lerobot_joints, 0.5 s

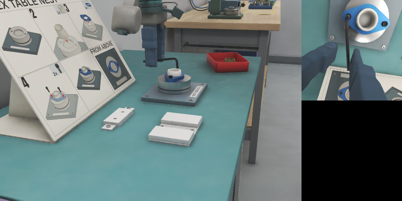R joints -18 55 84 0 41 0, 630 192 80, -1 -1 -100, -30 95 0, 28. Torso joints 315. Camera 20 829 297, 65 -67 -35, -72 -69 -2
{"j1.pos": -17.6, "j2.pos": 55.3, "j3.pos": 84.2, "j4.pos": -0.2, "j5.pos": 41.0, "j6.pos": 0.4, "grip.pos": 31, "t1.pos": 314.8}

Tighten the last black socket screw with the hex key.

{"j1.pos": -15.3, "j2.pos": 55.5, "j3.pos": 83.9, "j4.pos": -0.6, "j5.pos": 40.5, "j6.pos": 15.7, "grip.pos": 31, "t1.pos": 314.7}
